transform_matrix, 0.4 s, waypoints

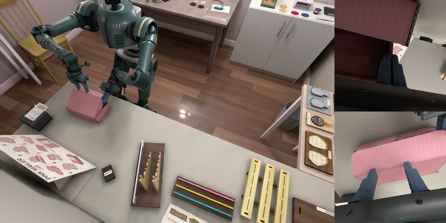R 455 -15 155, 10 1 -99, -7 100 0, 50. L 446 106 89, 96 11 -24, -12 99 -3, 1. Base. Camera 868 756 976, -50 -24 -83, -45 89 1
right matrix: -0.992 -0.070 0.103 0.455 -0.070 0.998 0.006 -0.015 -0.103 -0.001 -0.995 0.155; gripper: 0.050
left matrix: -0.239 -0.119 0.964 0.446 -0.060 0.992 0.107 0.106 -0.969 -0.032 -0.244 0.089; gripper: 0.001
base: 0.000 0.000 0.000

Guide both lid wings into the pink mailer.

right matrix: -0.992 -0.072 0.105 0.456 -0.071 0.997 0.010 -0.014 -0.105 0.003 -0.994 0.149
left matrix: -0.238 -0.119 0.964 0.446 -0.062 0.992 0.107 0.106 -0.969 -0.034 -0.244 0.089; gripper: 0.000
